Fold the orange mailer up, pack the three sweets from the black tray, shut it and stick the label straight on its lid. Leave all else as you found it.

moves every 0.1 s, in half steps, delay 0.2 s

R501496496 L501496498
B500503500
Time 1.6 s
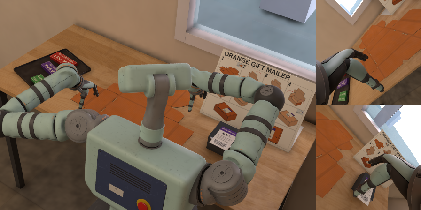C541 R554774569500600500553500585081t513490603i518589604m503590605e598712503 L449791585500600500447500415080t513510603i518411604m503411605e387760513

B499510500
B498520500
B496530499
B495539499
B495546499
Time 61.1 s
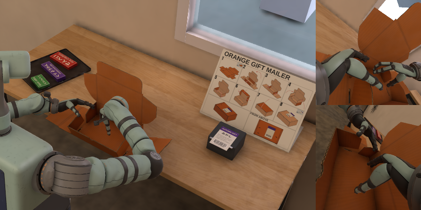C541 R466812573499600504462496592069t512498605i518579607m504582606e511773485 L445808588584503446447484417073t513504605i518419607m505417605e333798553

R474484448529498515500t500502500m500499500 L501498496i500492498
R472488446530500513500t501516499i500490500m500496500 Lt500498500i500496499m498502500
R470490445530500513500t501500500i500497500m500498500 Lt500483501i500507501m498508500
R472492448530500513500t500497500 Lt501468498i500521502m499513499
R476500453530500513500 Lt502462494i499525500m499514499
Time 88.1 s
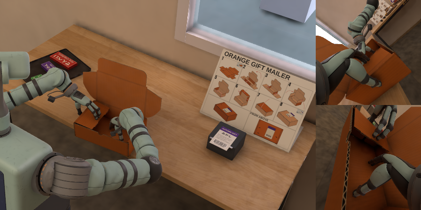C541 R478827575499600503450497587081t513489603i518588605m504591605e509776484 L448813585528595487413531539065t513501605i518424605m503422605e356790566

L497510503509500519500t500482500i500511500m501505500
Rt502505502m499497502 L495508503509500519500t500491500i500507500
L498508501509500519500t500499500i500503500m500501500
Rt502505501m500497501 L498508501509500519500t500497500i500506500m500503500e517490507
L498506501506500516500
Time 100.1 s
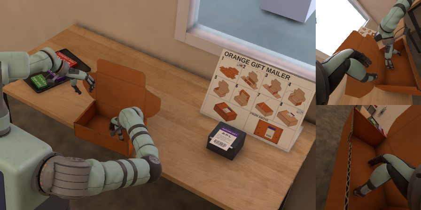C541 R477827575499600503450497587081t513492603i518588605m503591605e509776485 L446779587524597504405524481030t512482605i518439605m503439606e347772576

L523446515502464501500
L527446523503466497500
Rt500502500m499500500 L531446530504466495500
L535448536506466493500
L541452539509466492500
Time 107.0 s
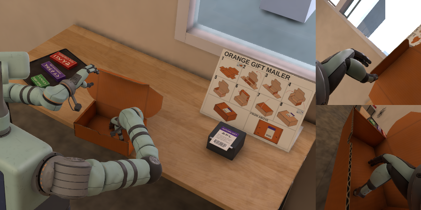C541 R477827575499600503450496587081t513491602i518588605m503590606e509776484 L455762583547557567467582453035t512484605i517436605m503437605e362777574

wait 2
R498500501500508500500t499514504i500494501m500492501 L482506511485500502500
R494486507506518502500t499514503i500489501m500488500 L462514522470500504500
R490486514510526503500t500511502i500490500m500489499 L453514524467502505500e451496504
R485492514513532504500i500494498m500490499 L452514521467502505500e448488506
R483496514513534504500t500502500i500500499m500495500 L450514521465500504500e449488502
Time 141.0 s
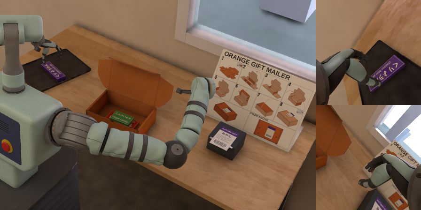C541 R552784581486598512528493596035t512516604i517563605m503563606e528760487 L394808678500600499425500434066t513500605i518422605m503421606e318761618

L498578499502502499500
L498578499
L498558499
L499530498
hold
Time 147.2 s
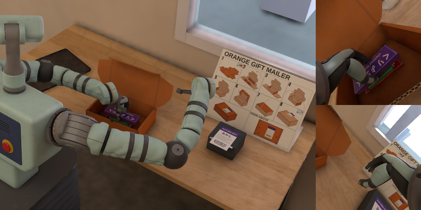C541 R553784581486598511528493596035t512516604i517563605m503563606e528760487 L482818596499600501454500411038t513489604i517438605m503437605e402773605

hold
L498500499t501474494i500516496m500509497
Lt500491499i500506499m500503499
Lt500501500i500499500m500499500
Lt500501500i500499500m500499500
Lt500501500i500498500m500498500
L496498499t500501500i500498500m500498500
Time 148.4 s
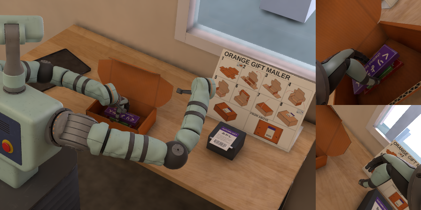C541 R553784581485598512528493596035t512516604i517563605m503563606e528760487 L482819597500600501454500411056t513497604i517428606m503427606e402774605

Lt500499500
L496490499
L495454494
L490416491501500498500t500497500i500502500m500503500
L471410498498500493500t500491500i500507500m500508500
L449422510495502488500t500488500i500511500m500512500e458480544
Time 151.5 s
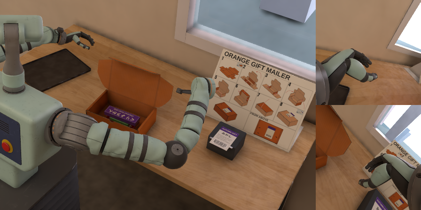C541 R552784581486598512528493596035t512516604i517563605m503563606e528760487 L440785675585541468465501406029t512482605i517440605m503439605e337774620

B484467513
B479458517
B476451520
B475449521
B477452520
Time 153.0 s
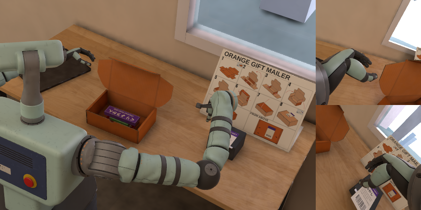C541 R566784563485598510518493598035t512516604i517563605m503563606e553760466 L444786645588541478475500403029t512482605i517440605m503439605e349774578

hold
R485498514505506512500t500503500i500498500m500498500
R475498528509512526500t501506499i500496499m500497499
R473498534512514531500t500502500i500498500m500498500
R471500535512514531500t500506499i500496499m500497499
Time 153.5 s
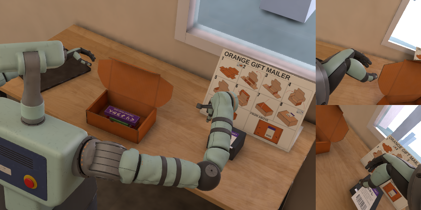C541 R566784564481597512520492598034t513516604i517562605m503563606e552761467 L445785644588541478475500403029t512482605i517440605m503439605e349774578

R471500535512514531500t500499500i500501500m501500500
R471500533512514529500
R471500533512514529500t500497501
R471500533512514531500
R471500533512514531500m499500500
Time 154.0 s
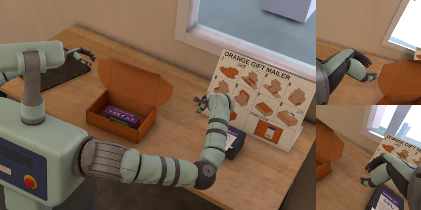C541 R558784574457586526535490593028t513520604i517560605m504560605e550767472 L445785644588541478475500403029t512482605i517440605m503439605e349774578

R469502533512514529500
R469502533512514529500
R469500533512514531500
R471502533512514531500
R471502533512514531500
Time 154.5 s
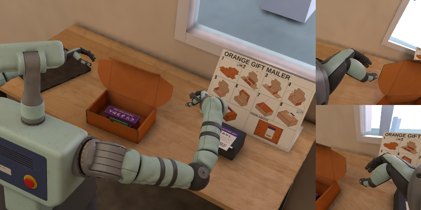C541 R549785585439568541549492587030t513518605i517560605m503561605e546774477 L445785644588541478475500403029t512482605i517440605m503439605e348774578

R469502535512514531500
R470502531511514526500
R482500518508508517500
hold
hold
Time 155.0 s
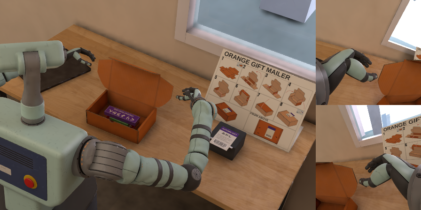C541 R541785595429543556561499579030t513518605i517560605m503561605e541782481 L445785644588541478475500403029t512482605i517440605m503439605e348774578

hold
R499496498
R494496500t500503500i500499500m500498500 L504496495t501497500i500502500m500503500
R474496511500502500500i501500500m501500500 L525498485t501495499m500501500
R454496520t500509499i500496500m500498500 L547498476t501489498i500505499m500503499
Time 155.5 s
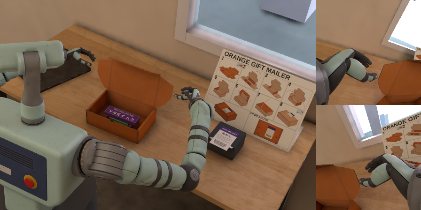C541 R540785596428541557562500578030t513518605i517560605m503560605e540782482 L445785644588541478475500403029t512481605i517440605m503440605e348774578

R453496519t500502500i500497500m500498500 L547498474t500499500i500501500m500501500
R462498516t500506499i500497500 L538496478t500495499i500504500m500503500
R477498508t500498500i500500501 L521496485498502499500t500504501i500500501m500501501
R491496502
L501496496
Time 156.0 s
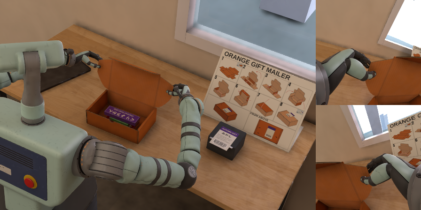C541 R530785601429541557563500578020t513525604i518557605m503558605e538783485 L455786639588541477475500403017t513474604i517444605m503443605e353774580

Rt500501500i500496499m500498500 Lt500498500i500504500m500503500
Rt500504500i500493499m500496500 L499496498t500495500i500506500m500506500
Rm500496500 Li500507500m500506500
Rt500503500i500496500m500496500 Lt500495500i500507500m500506500
Rt500503500i500496500m500496500 Lt500495500i500507500m500506500
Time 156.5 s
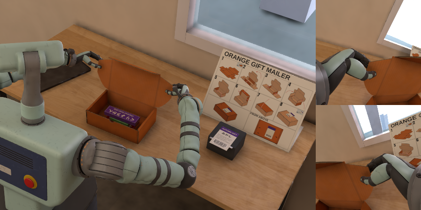C541 R530785601429541557563500578017t513525604i518553605m503555605e538783486 L455785639588541476474500403014t513474605i517448606m503447606e353774580

Rt500503500i500496500m500496500 Lt500495500i500507499m500506499
Rt500503500i500496500m500495500 Lt499495500i500506499m500506499
Rt500503500i500496500m500495500 Li500502500m500505500
Rt500504500i500496500m500495500 Lt500493498i500506498m500501499
Ri500495500m500495500 Lt501486494i499511495m500502497
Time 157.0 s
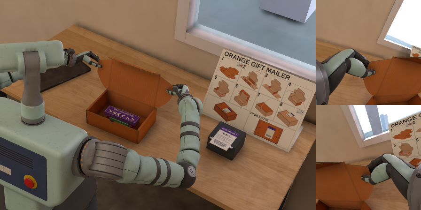C541 R530785601429541557563500578006t513529604i518547605m503549605e538783486 L455785639588541476474500403001t513469605i518455606m503456605e353774580

Rt500504500i500499500m500495500 Lt502481491i499514493m501504496
Rt500505498i500496498m500499499 Lm501504498
Rt501512495i499492496m500498498 Li497514494m500505498
Rt502518492i499488494m501496496 Lm500504499
Ri499489495
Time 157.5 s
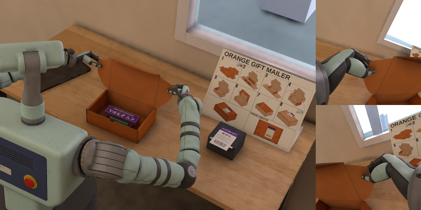C541 R530785601429541557563500578000t513532604i518544605m503544605e538783486 L455786639588541476474499403000t515468604i523457605m504457604e353774580

R499496496i499488495m500495498
Ri498488495m500495498
hold
R495496494501502498500 L496498493502496501500
R482492478499514498500 L494496471500484500500
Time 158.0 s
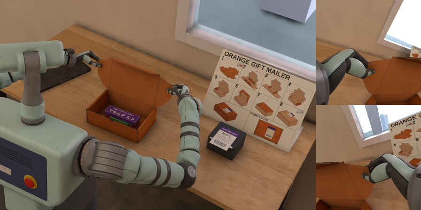C541 R530785601429541557563500578000t514533604i519544605m503543604e538784485 L455785639588541476474500403000t513467604i514457605m504457605e353774580

R463490462498528499500e483540466 L493492446500472500500
R458490465502534501500e461560478 L496490443500466500500
R461490476502536501500 L503492455501464498500t502484494i502515494m500506497
R463494485502536501500 L511494462501464498500
R462496487502536501500t503514495i498486494m500494497 L513496462501462498500
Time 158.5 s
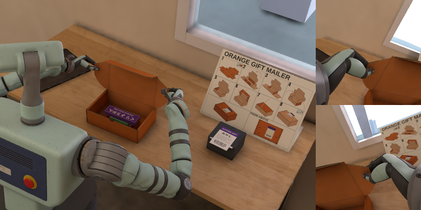C541 R525784594443542571578500563000t512534603i519544605m504545605e535791479 L453784630591542496496500400000t512466603i514456606m504456605e349782574

R460496486502538501500 L513496462501462498500
R458496487502538501500 L514496460501464498500i498514494m500502499
R457498491500536500500 L514498458501464498500t498481492
R457500491500536500500t500516493i493487493m501496498e416526529 L518500460501464498500e577540452
R455504491500536500500t500518492m500498499e434516524 L521502458501464498500e577532452
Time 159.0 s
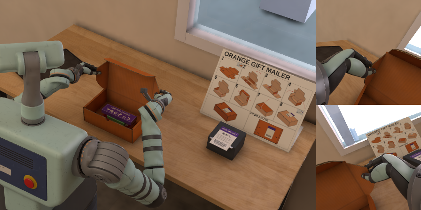C541 R517784591471541586595500531000t515533604i523543605m503542604e514806482 L455784622587541528531500405000t517468605i521456606m504458604e362800562

R453508488500534500500e454508522 L521504456501466498500e576528449
R455514484500530500500e463508512 L516510453500470500500e561524449
R458522479500524500500i492484492e460510501 L510518451500476500500e540520451
R462532472500514500500 L500528452500486500500e509518457
R470542468 L492538456t495481492i492516493
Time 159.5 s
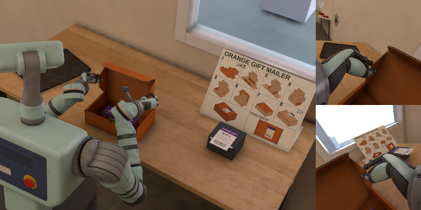C541 R508786587501541591600500499000t516532604i524546606m503543604e498811487 L457787613573541555560500420000t517469605i524455606m504458604e381810547

R480548469t499516493i494482492m501495498 L490544464500502500500
R487554473 L490550470t498481492i492518492
R492556477498492501500e516510453 L490554478499508502500
R497554480498490501500t500512496i499488495m500496498e526504455 L490552485499510502500
R498536491t501504499i501497499m500499499 L494532492498508499500
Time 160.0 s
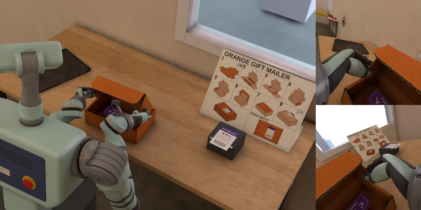C541 R503797578505540592600500494000t514533604i517545605m503544605e493815477 L453798603570540559564500423000t513468604i520454607m504456605e377815537

R499514498498496501500t501500500i501502500m500501500 Lt503483493i498518492m500506497
Rt501500500i500502500m500502500 L503502497
Rt500499500i500502500m500502500
Rt500498500i500502500m500503500
Rt499494500i500507500m500508500
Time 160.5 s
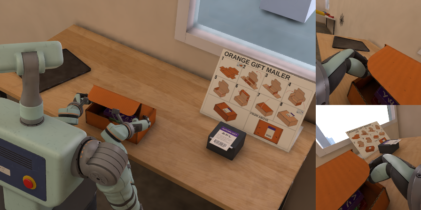C541 R503804576502541591600500498004t515531604i519548606m503546605e496816471 L451804602572540557562501421000t512468604i518455606m503456605e370815535

Rt499489500i500512499m500511500
Rt498492500i499509499
Ri499504500
hold
Ri500499500
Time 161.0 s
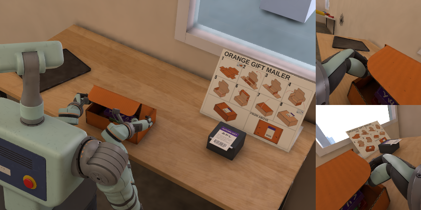C541 R503804576502541591600500498024t513521604i518559605m503557605e496816471 L451804602572540557562501421000t512468604i518455606m503456605e370815535

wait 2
R496496493
R482492461
R474484434499498498500t500497500i500504500m500504500e486508450
R488474449490492491500t500491500i500509500m500509500e509502469
R509466478481484486500t500486500i500514500m500514500e530494498
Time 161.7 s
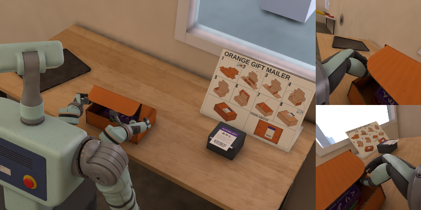C541 R500803570501541591600500499025t513520604i518558605m503558605e495817468 L451804602572540557562501421000t513468604i518455606m503456605e370815535

R516464494478478483500t500483500i500516500m500516500e540488514
R518462495478478483500t500482500i500517500m500517500e539486518 Lt504482493i498518492m501504498
R519462493478480483500t500486500i500513500m500513500e537486523
R516462494476480482500m500508500
R516462494476478482500
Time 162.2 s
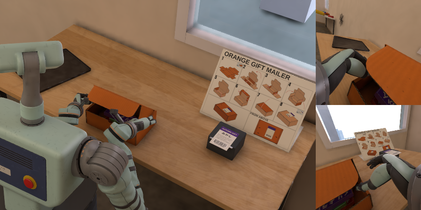C541 R502795565494557582598488516069t513499605i518581605m503580605e501815466 L451804602572540556561500421000t513468604i518456606m503457605e370815535

R518462495478478483500
R518462495478478483500
R514462496478478483500e527478537
R509466498477480481500e523478540
R506470500477480481500t500497499i500503499m500503500e516478544
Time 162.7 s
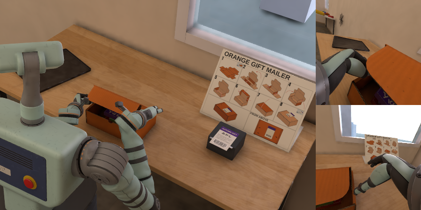C541 R507786563489575565589478540079t513493604i518585605m503585605e509811474 L451804602572540556561500421000t513468604i517456606m504457605e370816535

R503472505478478483500e510480549
R497476510477480487500e501480554
R484480520474480490500
R468484532471480491500
R454490543471480493500e463472581
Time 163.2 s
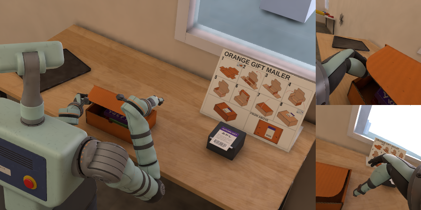C541 R508779564491589544575477562081t513491604i518588604m503588605e513805487 L451804602572540556561500421000t513468604i517456606m504457605e370816535

R446496549472480496500e481462572
R443500550472480496500e494454563
R444502548473480494500e503448559
R442502547473480494500e510440557
R442502549472480496500e513430556
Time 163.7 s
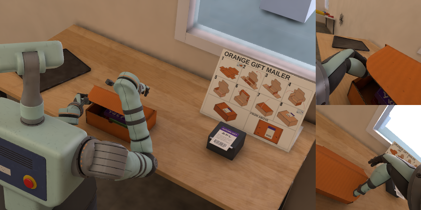C541 R494779576490598516560493580081t512491603i518588604m503588605e506796507 L451804602572540556561500421000t513468604i517456606m504457605e370815535

R444500548472480496500e511422555
R448500543474482496500e502426551
R467500526485490500500e497456530
R490498505498496501500
L501498498
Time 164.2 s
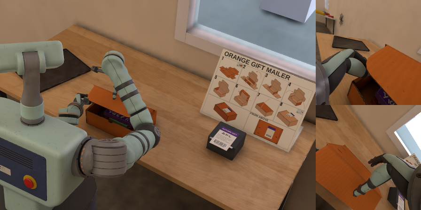C541 R480780589495599488545513588081t512491603i518588604m503588605e508777523 L451804602572540556561500421000t513468604i517456606m504457605e370815535

R501496496
hold
hold
R498508493495504503500t500509501i500491501m500495500e511494497
R496520486493506504500t500514501i500486501m500489500e522488496 Lt502486495i499513495m500503499
R494524484492506506500t500507501i500493501m500488500e527486493 Lt501495499i500504499m500501500
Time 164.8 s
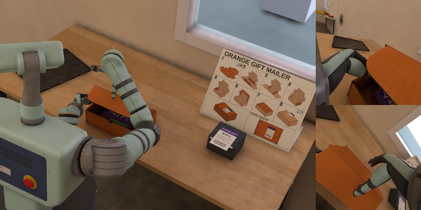C541 R479780589495599488544513589081t512491603i518588604m503588605e508775524 L451804602572540556561500421000t514468604i517456606m504457605e370816535

R494522484492506506500t500504500i500495500m500495500e525486495 Lt500501500i500499500m500499500
R497512489t500500499i499500500m500501500 Lt500501500i500499500
R497502495500502500500t500505500i500497500m500501500 L498498493t500501500i500498500m500498500
R499500498512500493500t500507500i500496500m500498500e506504493 L479492465t500501500i500494501m500497500e480504482
R499504496525500487500t500507501i500495500m500497500e515510484 L462486439499504502500t500500499i500497500m500499500e465510456
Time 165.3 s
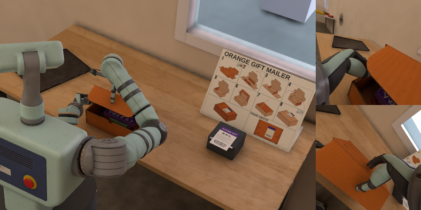C541 R478786586490598482548520585062t513502605i518576606m503577605e514772522 L451804602572540556561500421002t514470605i517455606m504456605e370816535

R500506494530500484500t500506500i500496500m500496500 L461484461500514508500t500506499i500489499m500493500
R500508494530500482500t500506500i500496500m500496500 L472484502502524513500t499512500i500485499m500487500
R499512498530500482500t500505500i500496500 L479486523502528515500i500484499m500487500
R498514499532500484500t500505500i500495500m500496500 L480486525499530516500t500506500i500492499m500491500
R497516497532500484500t500506500i500496500m500496500 L479484523501530517500t500502500
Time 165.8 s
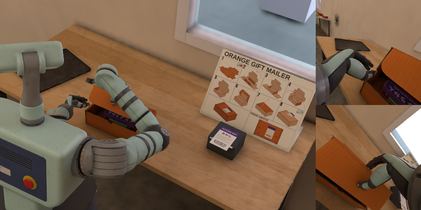C541 R478788586502600503549496587051t513509605i518571606m503574605e516776519 L444801594575544548553503415016t513476604i517447606m504448605e360815532

R498516493532500482500t500506499i500496499m500496499 L479484521501530517500e436452560
R498516493532500482500t500506499i500496499m500496499 L479484521501530517500e438444563
R498516493530500482500t500506500i500495500m500496500 L479484521501530517500e441438560
R500518494530500482500t501505500i500495500 L479486521499530516500
R498522493532500482500m500498500 L481484523499530516500
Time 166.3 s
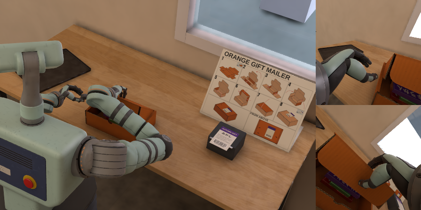C541 R478792586518593532546463581040t513514604i518566605m503568605e519780513 L438799600578556527525511404030t513482605i517439605m504439605e344804548

R497528491532500482500 L481484523501530517500
R496532486530500484500t500505499i500494499m500497499e501510490 L481486522501530517500
R494538484525500487500m500497500e498512491 L482484520499530516500
R494536486518500489500t500503500i500496500m500498500e495514490 L481484522499530516500
R495522488501500498500t500501500i500499500m500501500e496510493 L481484522501530517500
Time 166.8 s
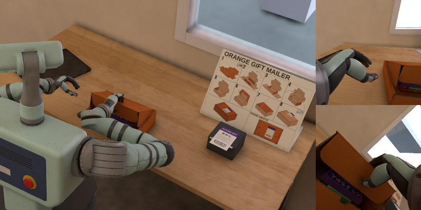C541 R477797584532576557538435566034t513517604i518563605m503565605e521784509 L433796606573569506495513401030t513482605i517439605m504439605e330784561

R497504491485500510500t500499500i500501500e499504498 L482484520501530517500
R497498491477500514500t500499500i500501500m500502500 L482486520501530517500
R498496491475500515500t500499500i500501500m500502500 L484484520500526515500
R498494491475500515500m500501500 L490488512500516508500
R497494491475500513500t500496500i500503500m500504500 L495494503
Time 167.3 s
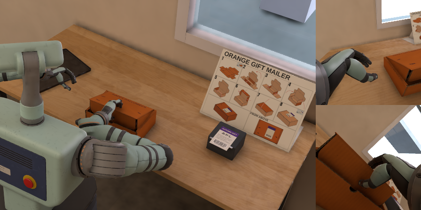C541 R476802582531578555538437568041t512513604i518567605m503568605e520786507 L427793612560579487466510407030t513482605i517439605m504439605e324762569

R495494490475500513500t500490500i500508500m500509500e490504505
R497496491475500513500i500508500m500510500e490502505 L501496496
R497508491478500512500i500506500e491506502
R497522491481500509500m501504500
R498528491485500508500i499500500
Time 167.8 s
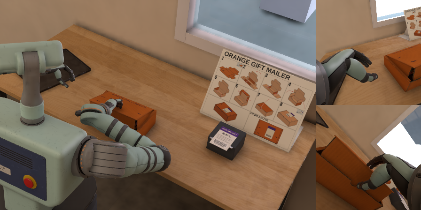C541 R474802579519592534546461580060t512505605i518577605m503578605e518788507 L425792614556581483459509409030t513482605i517439605m504439605e323757570

R500524494487500509500i500498500
R499522496488500507500i500497500m500499500
R499520496490500505500m500498500
R499510496494500505500i500497500m500497500
R501502496m500496500
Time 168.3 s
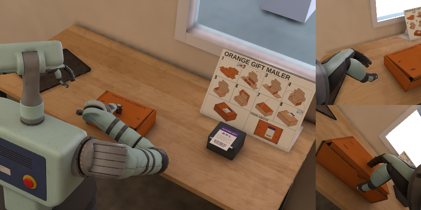C541 R473809577512597520548476585066t512502604i518579605m504582605e516791506 L425792614556581483459509409030t513482605i517439605m504439605e324757570

Ri500497500m500495500
R501496496m500494500
R501476496i500497500m500494501
R501452498m500495501e492492514
R501442498i500501500m500498500e489490517
